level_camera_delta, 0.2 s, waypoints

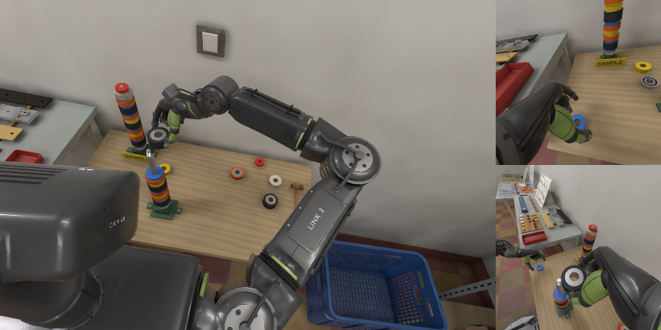R -164 507 463, -41 87 -29, -59 0 81, 34, tips 15 12 124, 15 77 125, 6 45 63, -10 42 56, -22 42 51. L -455 791 409, 38 92 12, 33 -1 -94, 47, tips 15 -4 124, 15 -89 125, 7 -43 74, -10 -40 66, -21 -39 59. Base. Camera 868, 10 79 60, 99 -13 0

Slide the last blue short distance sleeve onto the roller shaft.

R483494476500496500484t501515498i501485497m500499500r500500500l501499501 L480521497500494501500t500500500m500500500r500500500l500500500 B500500500
